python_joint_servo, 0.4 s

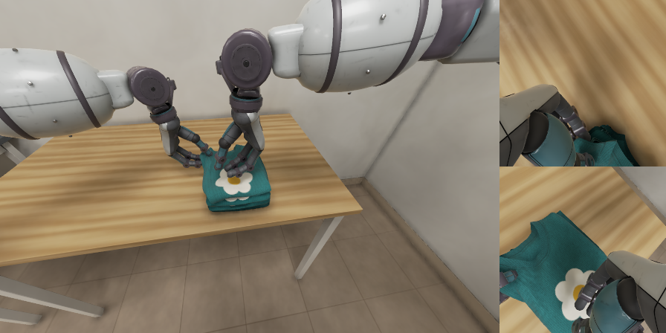R joints 149 40 -105 120 107 -78 154, 597 -9 953, -15 64 -76, 18 -74 -65, 14, tips 21 41 153, 30 75 155, 5 76 155. L joints 136 43 -100 105 102 -76 147, 730 62 892, -3 -74 -67, -3 -67 74, 14, tips 21 -40 153, 30 -75 154, 6 -73 154. Torso joints 296. Base. Head -10 42. Camera 256 -15 1252, 73 -13 -67, -17 -98 0
right.servo_j([2.601, 0.691, -1.828, 2.102, 1.875, -1.365, 2.684])
right.gripper.move(0.014)
right.move_thumb(0.021, 0.041, 0.153)
right.move_index(0.030, 0.075, 0.155)
right.move_middle(0.005, 0.076, 0.155)
left.servo_j([2.369, 0.755, -1.753, 1.827, 1.782, -1.323, 2.561])
left.gripper.move(0.014)
left.move_thumb(0.021, -0.040, 0.153)
left.move_index(0.030, -0.075, 0.154)
left.move_middle(0.006, -0.073, 0.154)
torso.move(0.296)
base.move(0.000, 0.000, 0.000)
head.move(-0.174, 0.733)

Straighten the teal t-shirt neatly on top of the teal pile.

right.gripper.move(0.013)
right.move_index(0.030, 0.075, 0.154)
right.move_middle(0.005, 0.076, 0.154)
left.servo_j([2.375, 0.746, -1.762, 1.826, 1.770, -1.340, 2.570])
left.gripper.move(0.000)
left.move_thumb(0.021, -0.047, 0.153)
left.move_index(0.030, -0.067, 0.155)
left.move_middle(0.006, -0.065, 0.155)
